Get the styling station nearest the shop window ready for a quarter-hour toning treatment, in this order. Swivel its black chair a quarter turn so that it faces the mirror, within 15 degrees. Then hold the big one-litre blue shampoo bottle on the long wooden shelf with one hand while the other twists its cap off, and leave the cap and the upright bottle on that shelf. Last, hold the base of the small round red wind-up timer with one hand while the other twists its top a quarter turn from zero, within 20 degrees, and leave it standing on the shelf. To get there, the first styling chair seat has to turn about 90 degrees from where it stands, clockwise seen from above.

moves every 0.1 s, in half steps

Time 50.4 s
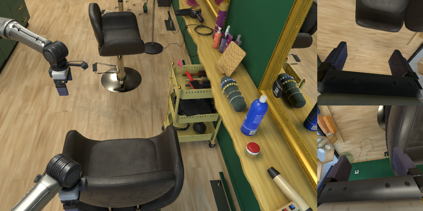C546 R441709337500600500489500599094e393671271 L405688454500600500511500401094e329631483

hold
B505500502
B517500509
B532500517
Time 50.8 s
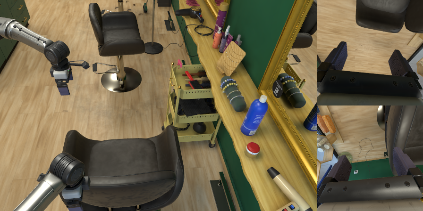C546 R445710340500600500488500599094e397671273 L407688456500600500512500401094e331631484

B546500524
B555499528
B556498530
B551497527
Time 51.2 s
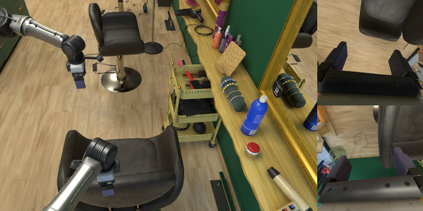C546 R469709355500600500480500598094e424671284 L421687468500600500520500402094e341631489

B540497521
B525497514
hold
hold
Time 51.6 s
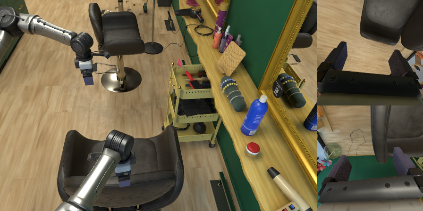C546 R478709361500600500477500597094e439671290 L427687472500600500524500403094e347631491

hold
hold
hold
hold
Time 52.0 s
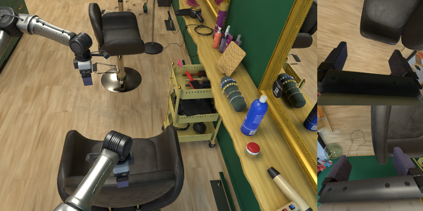C546 R477709361500600500477500597094e438671290 L426687472500600500523500403094e347631491

hold
hold
hold
R495520511500504500500 L490498501498500500500
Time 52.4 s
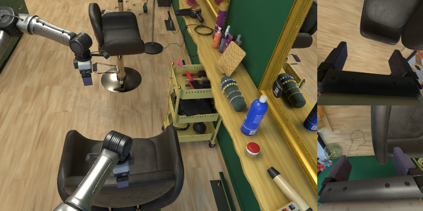C546 R477710361500600500477500597094e438671290 L426687472500600500523500403094e347631491

R491542523500508500500 L476494501496500502500
R486566536500512500500 L454488504495500505500
R485572540500514500500 L442484503493500507500
R486564532500514500500 L442486503493500507500
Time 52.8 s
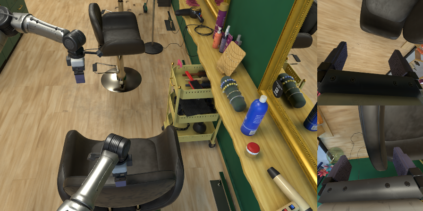C546 R474723368500600500486500599094e439677294 L416685473497600496523496403094e340632494

R491544523500510500500 L452488502495500505500
R497522510 L472492501496500502500
R500508504 L490498501498500502500
hold
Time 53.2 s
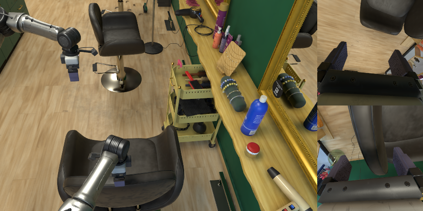C546 R474727371500600500489500599094e439680296 L411684473495600493524495403094e334634496

L500500500
R498502500
R500518500
R502536500
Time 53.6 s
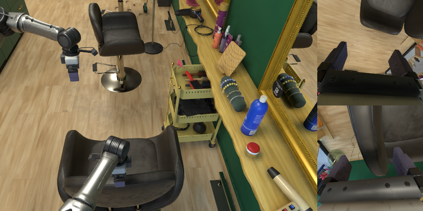C546 R474730371500600500489500599094e439681297 L411684473495600493524495403094e334634496

R502554502
R502566502
R500566502500498500500
R500556500
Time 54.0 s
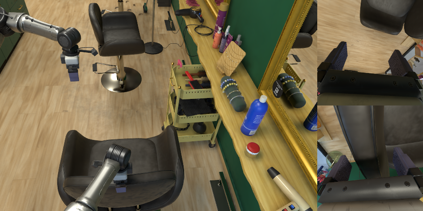C546 R474743371500600500488500599094e439687298 L411684473495600493524495403094e334634496

R502544500
R502534498
R500518500
hold
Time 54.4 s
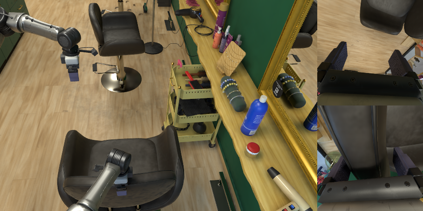C546 R474749371500600500488500599094e439691298 L411684473495600493524495403094e334634496

hold
R500500500500500500460
R500500500500500500460
R500500500500500500460
hold
R500500500500500500460
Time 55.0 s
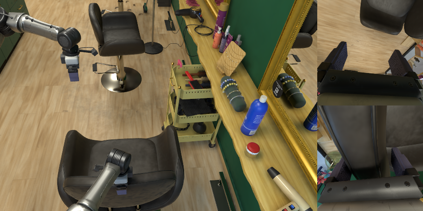C546 R474749371500600500488500599082e439691298 L411684473495600493524495403094e334634496

R500500500500500500460
R501500496500500500460
R501500496500500500490
R501500496500500500490
R501500496500500500490
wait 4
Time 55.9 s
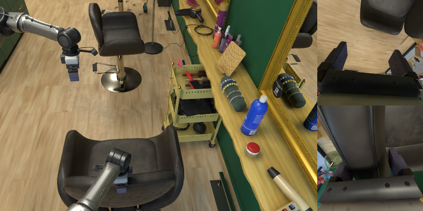C546 R474749371500600500488500599076e439691298 L411684473495600493524495403094e334634496

R489500493500506500500 L482496500498500502500
R475500493500514500500 L458490501495500505500
R453502494498524502500 L428482503491500507500
R435502496498530502500 L406478504487500510500
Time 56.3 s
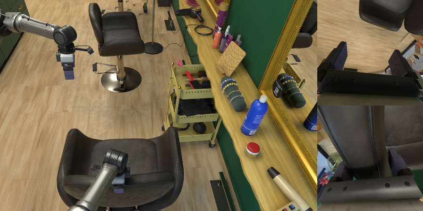C546 R471748371501600501496499600075e439691295 L403681474492599490524492403094e327636499

R422502502499536504500 L394474503487500512500
R418502506499538504500 L388472506488500514500e423566530
R419504514499538504500 L388470506486500514500
R424504520497536504500 L392474507486500514500
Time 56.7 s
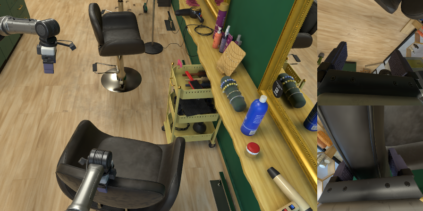C546 R456748371502600501522498597075e438692292 L381675475484597480525485404094e311649505

R440504520499528504500 L416480504489502511500
R458504517499518504500 L442484505493502507500e470540506
R470504516498514502500 L456486505495500507500e469510498
R472504516498512502500 L460488505495500507500e461490491
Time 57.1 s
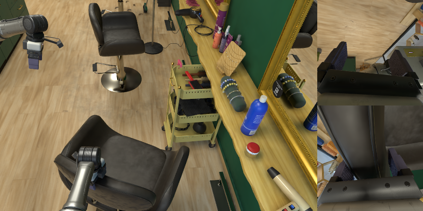C546 R446748374501600501538499593075e438693293 L367672475479594474525480405094e303659506

R470504518499514504500 L458488503497500504500e456478485
R466504520499516504500 L454490504497500504500e450480484
R463504527499520504500 L446492507495500505500e443482481
R459504529499522504500 L442496507495500505500e434476474
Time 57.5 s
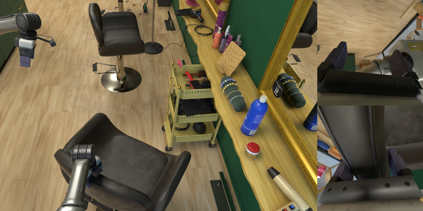C546 R441748376502600500548499588074e438694295 L357670475476593471526477406094e293655503

R456504534500524504500 L441500509e425464463
R449504543500530504500 L441518513509500493500e408454445
R442504554500534504500 L441538515522500483500e392454429
R441504564500538504500 L442552517529500476500e391468421
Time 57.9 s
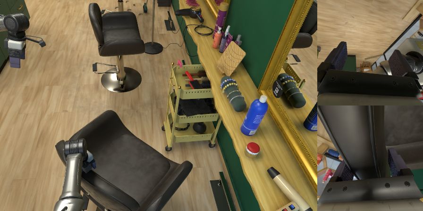C546 R431748382502600500564499576075e438695302 L345675477481595476525481405094e274647492

R444504569501538506500 L448556521531500476500
R451504573502538504500 L464554519529500476500
R457504576500538502500 L490546513528500478500
R464504579500538502500 L532532502518500486500
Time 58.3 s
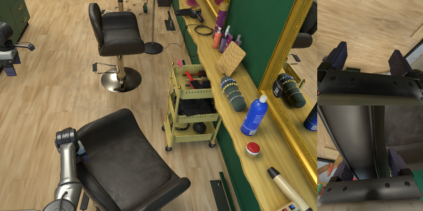C546 R419748394501600499583500556075e437698315 L337686479497600497523498403094e257648480

R470504580502538502500 L576518493
R476504584502536502500 L603510489
R484504581500536500500 L609506486
R493504571500530500500 L597502486e621550580
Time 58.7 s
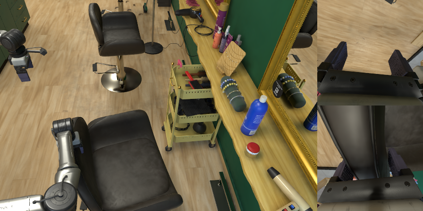C546 R411748409500600500595500531075e433700330 L355690477500600500523500403094e276650495

R499504559502524500500 L583500488
R504504546500520500500 L569502489e597562548
R508504533500514500500 L550502494498498498500e540462501
R511504525500510500500 L538500495e508384467
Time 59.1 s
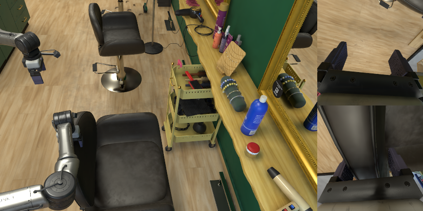C546 R409748418500600500599500516075e429701339 L369690474500600499524499403094e294657504

R511504521500508500500 L534496498502500500500e514398470
R512504517 L530498496e521458489
R513504510500502500500
hold
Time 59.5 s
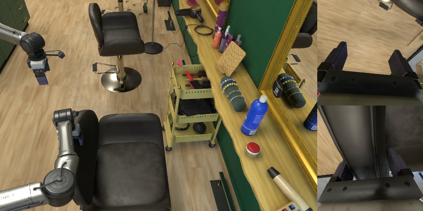C546 R409748421500600500599500511075e428701341 L374690474499600500524500403094e297644500

hold
hold
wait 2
L506498503
hold
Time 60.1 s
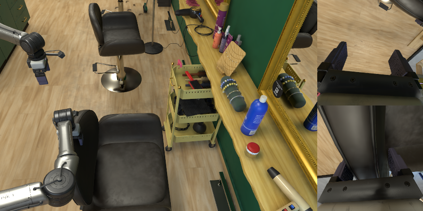C546 R409748421500600500599500511075e428701341 L374690474500600500524500403094e297644500

hold
hold
R514504502500498500519 L524498497
L548500494
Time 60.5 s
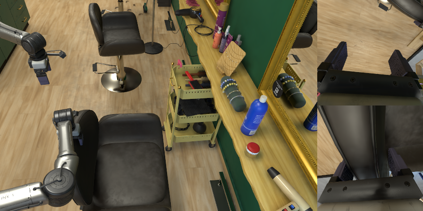C546 R409748421500600500599500511075e428701341 L377690473500600500524500403094e298642500

L573502491
L593502486
L604504481
Re502488502 L602506479
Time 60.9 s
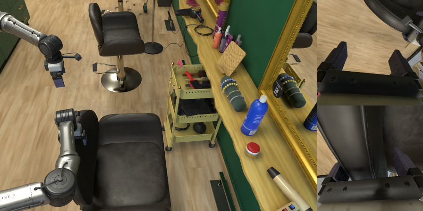C546 R410749421500600500599500512094e428701341 L396691470499600500524500403094e317630496

Re506466503 L567504486
Re509436509
Re507426511
Re503424512 L498500500
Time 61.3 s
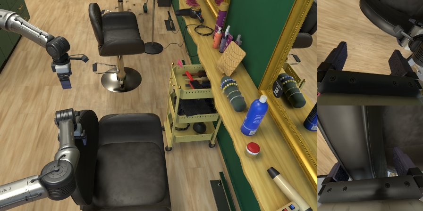C546 R410749421500600500599500512094e430690343 L402691469500600500524500403094e326626493

Re498426516
Re492426519 Le500500500
R500496502e488428520 L504500500
R500478500e491442511 L539502493
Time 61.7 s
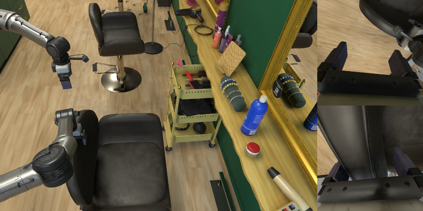C546 R410748421500600500599500512094e428675346 L403691469500600500524500403094e326626493

R500454502 L583502486
R500436512506498501500 L608500476
R493434525514492502500 L606496475500502498500e599506471
R481446543523486505500 L582494478500508498500e577526490
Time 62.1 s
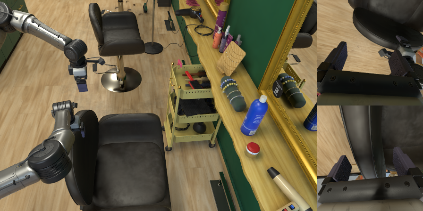C546 R409735425499600507599500516094e428667346 L424691464500600500523500403094e345624487

R475462558529482506500 L559496485500518500500e555532501
R476468565531480506500 L535496490500526500500e532522500
R476468565533480506500 L522496495500532498500
R476466564535480506500 L516496496500536498500
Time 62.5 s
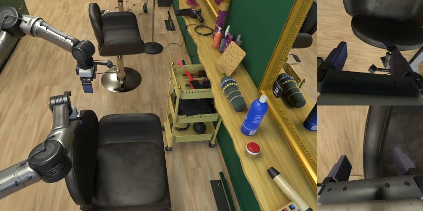C546 R404728438491595528595500530094e427669347 L431690462500600500503500400094e354629486

R475462562535480504500 L514496496500538500500
R477460557534480502500 L511498495500540500500
R477458555534480502500 L510498497500540500500
R476456553534480502500 L512498497500538500500
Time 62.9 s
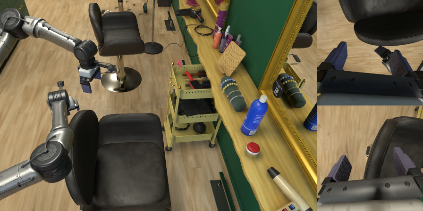C546 R399720450484585549590493543094e427672348 L433689462500600500474500403094e356630486

R476454553534480500500 L512498497500538500500
R480454549534480498500 L511498495500538500500
R479454543534482498500 L511496495500538500500
R481452539536482496500 L511496495500538500500
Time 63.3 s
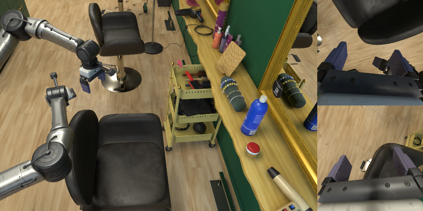C546 R394710460477571566583479552094e426676350 L436689461500600500448500415094e359632486

R480450537536482496500 L511496495500540500500
R482452534536484496500e497502506 L512498497500540500500
R484452530535484494500e498500502 L512498497500538500500
R487452524535486494500 L512498497500538500500
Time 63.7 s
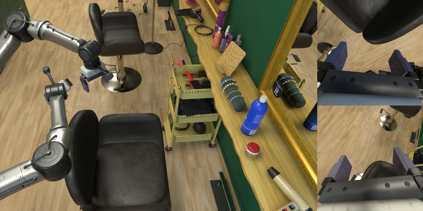C546 R391699467470554579575462554094e425677352 L438688460500600500426500433094e361633485

R488452520535486494500 L511496495500538500500
R488452518537486491500 L511494495500538498500
R490454515537488491500 L511496495500538500500
R493454509537490491500 L509496495500538500500
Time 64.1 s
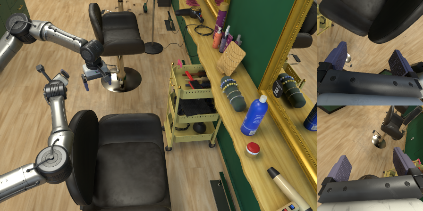C546 R388689471465533588568444548094e425682352 L441687459500600500410500456094e363634485

R496456502537492491500 L511496495500538500500
R500458496537494491500 L512496497500538500500
R501460494537494491500 L511496495500540500500
R505462489539496491500 L511496495500540500500
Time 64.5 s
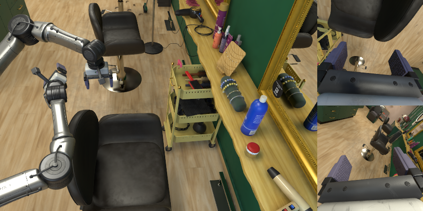C546 R388680470462511592562429534094e426689350 L443686458500600500401500484094e365635484

R508464485539498493500 L511496495500538500500
R513466478539502493500 L511496495500538500500
R519470471537506493500 L509496495500538500500
R526474467536510496500 L511496495500538500500
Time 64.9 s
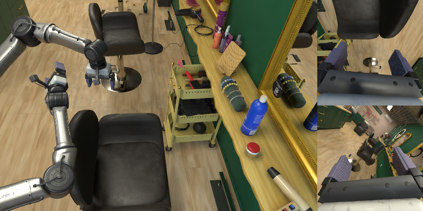C546 R392673465465487593558419510094e427698346 L445685457500600500401500512094e368636483

R532478464536512498500 L511496495500538500500
R535482461534514498500e508536465 L511496495500538500500
R543486458532518500500e509524463 L509496495500536498500
R551492453529522502500e511522456 L509494495500536498500
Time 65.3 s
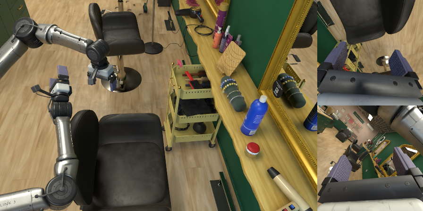C546 R400670456476464590557420484094e428705338 L447684455500600500408500539094e370637482

R558500448527526505500e506536453 L509494495500536500500
R565506441525526509500e502546449 L511496495500538500500
R571508437526528511500e498550448 L511496495500538500500
R574512434524528513500 L511496495500538500500
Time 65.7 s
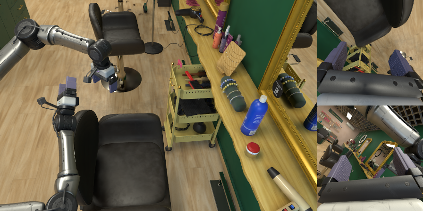C546 R415671444496447585556429458094e429714328 L450683454500600500422500563094e372638481

R576518432522528517500 L511494495500538500500
R574522430521524522500 L509496495500536500500
R572524431519520526500 L507496495500530500500
R570524431520516528500 L506498497500524500500
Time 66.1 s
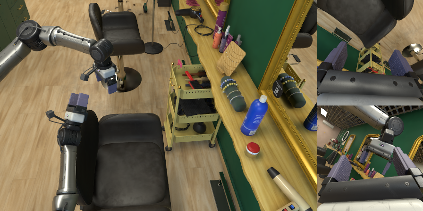C546 R430676429519437575558446440094e426726317 L452682453500600500440500580094e374639480

R566526435520516528500e481542458 L506498497500516500500
R549536456508508529500 L504498500500508500500
R528548482494496531500
R514556498484490532500 L500500500
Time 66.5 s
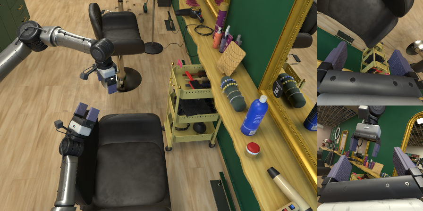C546 R439684421535442573567460437094e422733309 L452682453500600500444500583094e375639479

R510558503482488533500
R510558501482488534500
R512558500482490534500
R510558501482490533500
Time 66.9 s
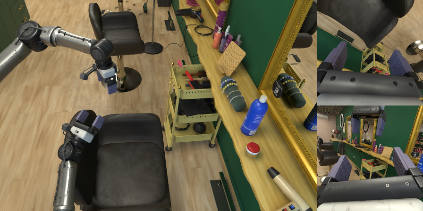C546 R442697422541462583580471447094e423732304 L452682453500600500444500583094e375639479

R510556503482488533500
R510558501482488534500
R510558501482488534500
R508560501482488533500
